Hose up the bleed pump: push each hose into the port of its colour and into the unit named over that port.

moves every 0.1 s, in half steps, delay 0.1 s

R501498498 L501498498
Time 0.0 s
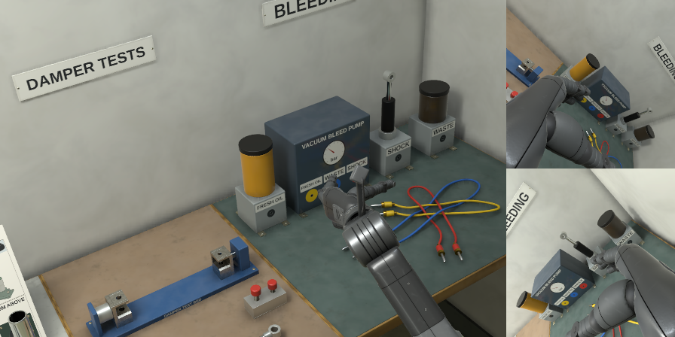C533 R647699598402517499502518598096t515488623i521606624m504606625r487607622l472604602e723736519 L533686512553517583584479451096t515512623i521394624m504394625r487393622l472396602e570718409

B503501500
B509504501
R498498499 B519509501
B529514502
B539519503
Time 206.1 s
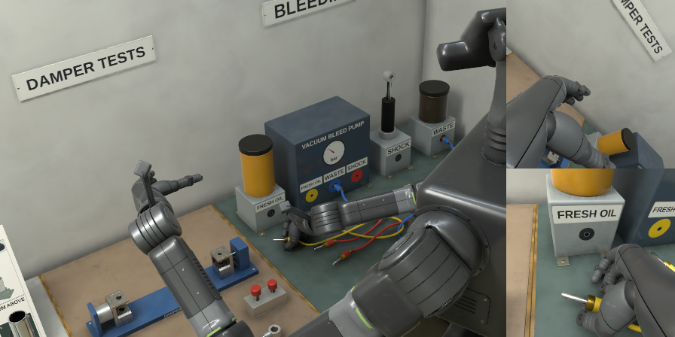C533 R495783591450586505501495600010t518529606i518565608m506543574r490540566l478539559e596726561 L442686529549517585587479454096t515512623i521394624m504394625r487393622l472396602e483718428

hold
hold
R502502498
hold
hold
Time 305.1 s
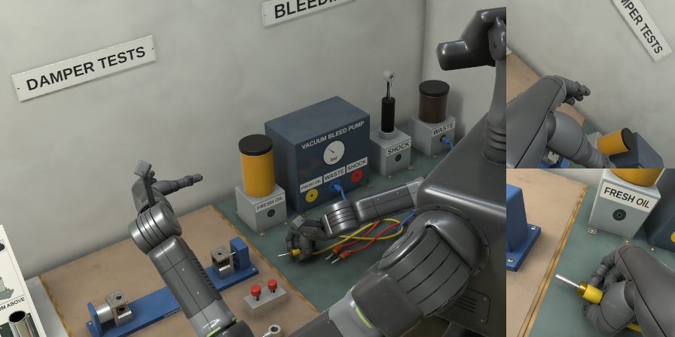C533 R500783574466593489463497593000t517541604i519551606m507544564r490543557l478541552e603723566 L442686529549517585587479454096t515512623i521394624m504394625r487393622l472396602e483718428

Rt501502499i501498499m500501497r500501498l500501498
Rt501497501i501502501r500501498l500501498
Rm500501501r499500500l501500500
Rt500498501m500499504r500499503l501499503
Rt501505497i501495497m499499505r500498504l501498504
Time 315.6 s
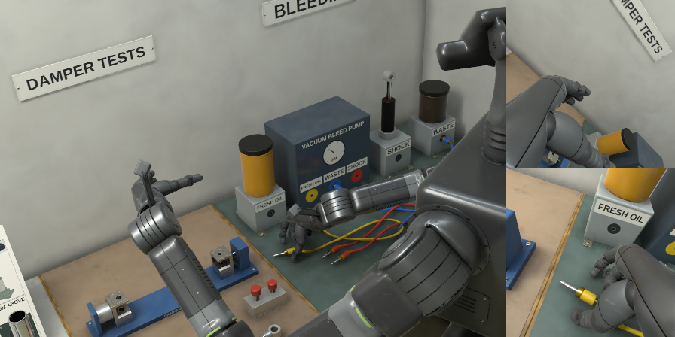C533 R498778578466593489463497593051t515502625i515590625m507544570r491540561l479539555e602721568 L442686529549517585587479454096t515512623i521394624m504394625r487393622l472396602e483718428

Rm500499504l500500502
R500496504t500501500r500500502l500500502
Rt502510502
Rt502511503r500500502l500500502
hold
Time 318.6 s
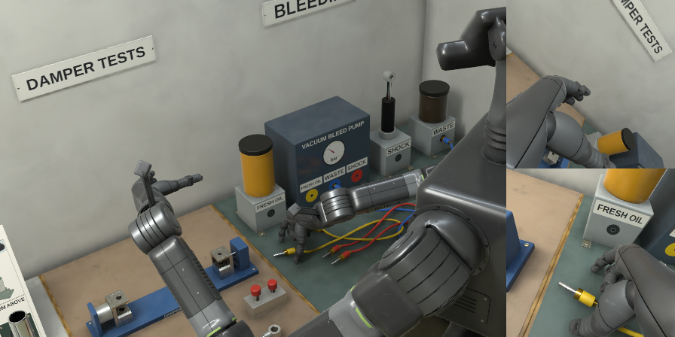C533 R498778579466593489463497593051t515501625i515592626m507543574r490540566l478539559e602721568 L442686529549517585587479454096t515512623i521394624m504394625r487393622l472396602e483718428

hold
hold
hold
Rt501500500
hold
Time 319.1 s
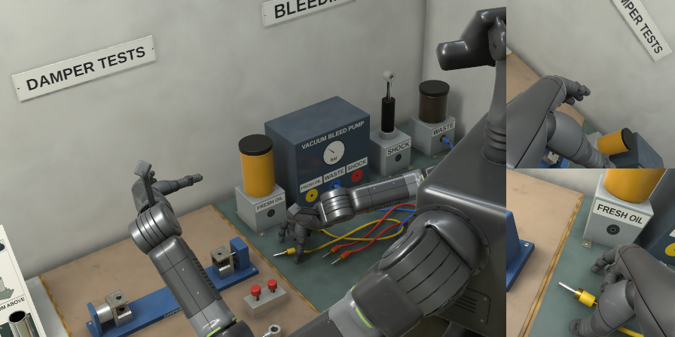C533 R498778579466593489463497593051t515501625i515592626m507543574r490540566l478539559e602721568 L442686529549517585587479454096t515512623i521394624m504394625r487393622l472396602e483718428

hold
Rt499500500
hold
hold
hold
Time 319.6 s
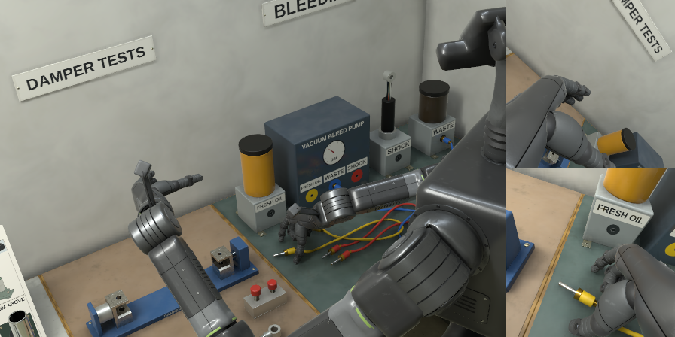C533 R498778579466593489463497593051t515501625i515592626m507543574r490540566l478539559e602721568 L442686529549517585587479454096t515512623i521394624m504394625r487393622l472396602e483718428

hold
hold
hold
hold
hold
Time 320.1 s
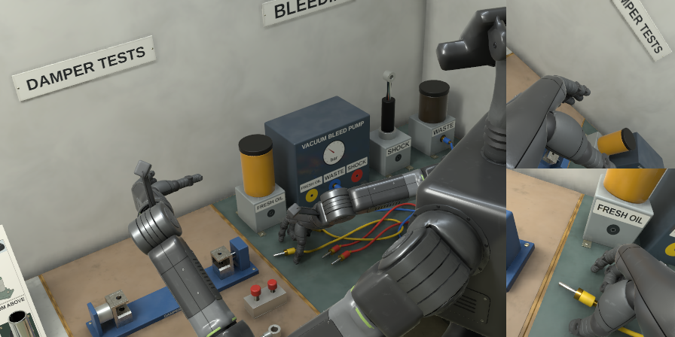C533 R498778579466593489463497593051t515501625i515592626m507543574r490540566l478539559e602721568 L442686529549517585587479454096t515512623i521394624m504394625r487393622l472396602e483718428

hold
hold
hold
hold
hold
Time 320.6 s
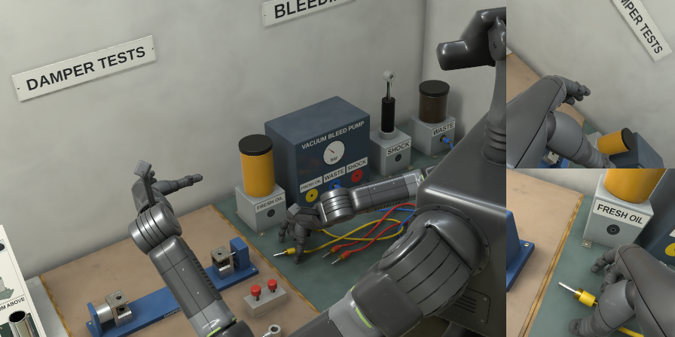C533 R498778579466593489463497593051t515501625i515592626m507543574r490540566l478539559e602721568 L442686529549517585587479454096t515512623i521394624m504394625r487393622l472396602e483718428

hold
hold
hold
hold
hold
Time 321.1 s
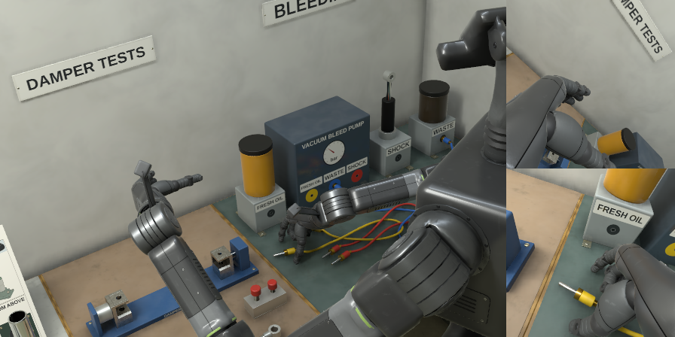C533 R498778579466593489463497593051t515501625i515592626m507543574r490540566l478539559e602721568 L442686529549517585587479454096t515512623i521394624m504394625r487393622l472396602e483718428

hold
hold
Rt500500499
hold
hold
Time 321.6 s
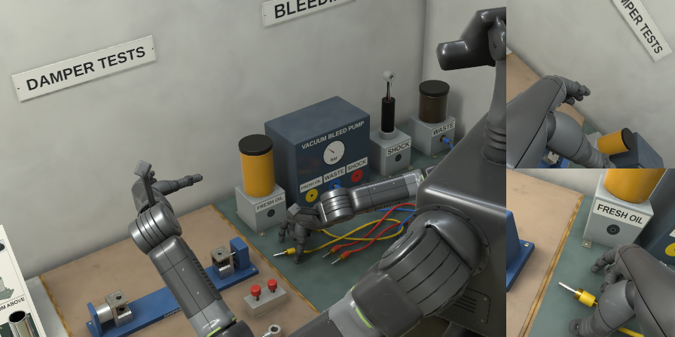C533 R498778579466593489463497593051t515502624i515592626m507543574r490540566l478539559e602721568 L442686529549517585587479454096t515512623i521394624m504394625r487393622l472396602e483718428

Rt500500501
Rt500500501
hold
hold
hold
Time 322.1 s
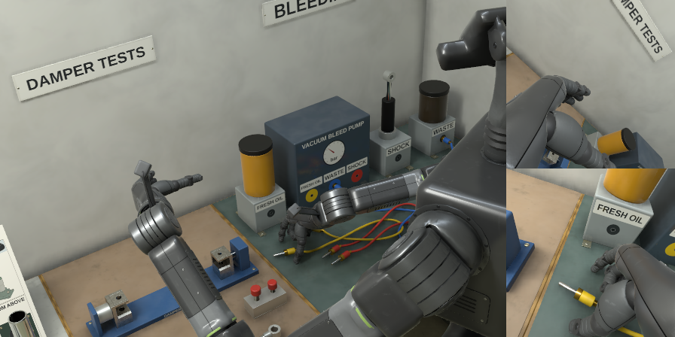C533 R498778579466593489463497593051t515502625i515592626m507543574r490540566l478539559e602721568 L442686529549517585587479454096t515512623i521394624m504394625r487393622l472396602e483718428

hold
hold
hold
hold
hold
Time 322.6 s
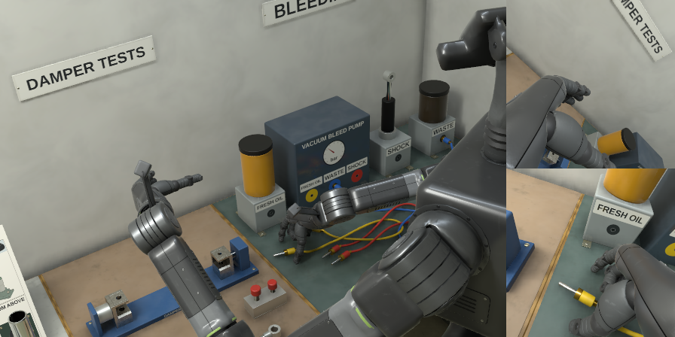C533 R498778579466593489463497593051t515501625i515592626m507543574r490540566l478539559e602721568 L442686529549517585587479454096t515512623i521394624m504394625r487393622l472396602e483718428

hold
hold
Rt500500499
hold
hold
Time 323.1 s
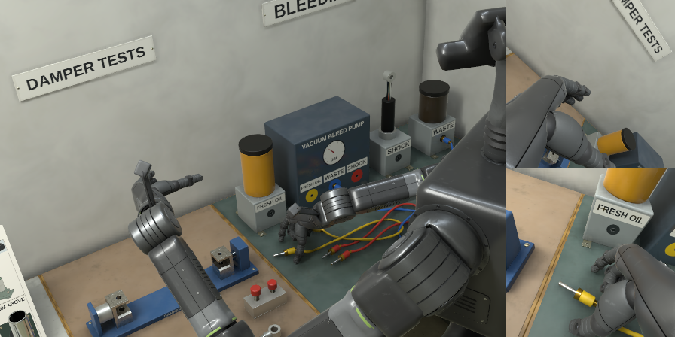C533 R498778579466593489463497593051t515502624i515592626m507543574r490540566l478539559e602721568 L442686529549517585587479454096t515512623i521394624m504394625r487393622l472396602e483718428

hold
Rt500500501
hold
hold
hold
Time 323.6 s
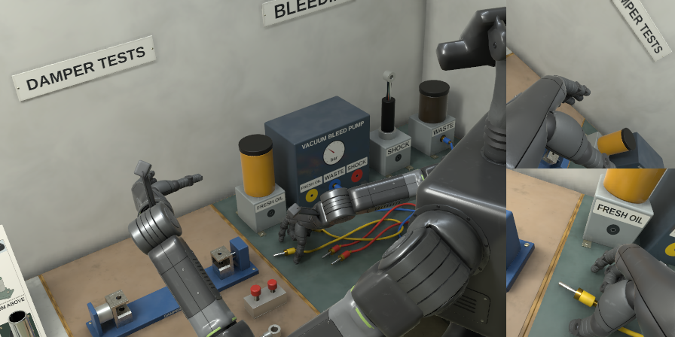C533 R498778579466593489463497593051t515502625i515592626m507543574r490540566l478539559e602721568 L442686529549517585587479454096t515512623i521394624m504394625r487393622l472396602e483718428

hold
hold
hold
hold
hold
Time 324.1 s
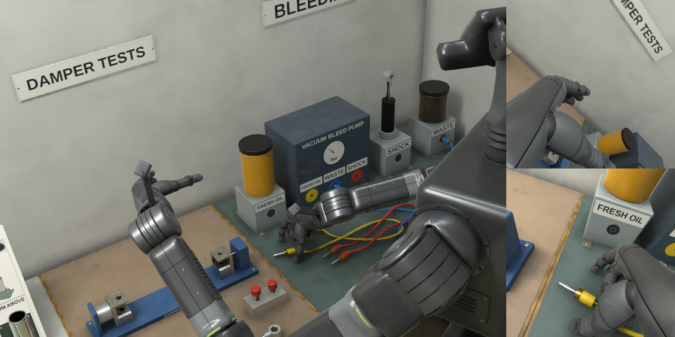C533 R498778579466593489463497593051t515502625i515592626m507543574r490540566l478539559e602721568 L442686529549517585587479454096t515512623i521394624m504394625r487393622l472396602e483718428

Rt500499499
hold
hold
hold
Rt500501501
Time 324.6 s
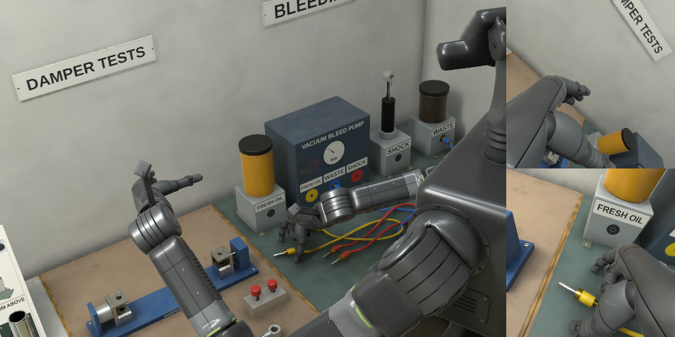C533 R498778579466593489463497593052t515501624i515592626m507543574r490540566l478539559e602721568 L442686529549517585587479454096t515512623i521394624m504394625r487393622l472396602e483718428

hold
hold
hold
hold
hold
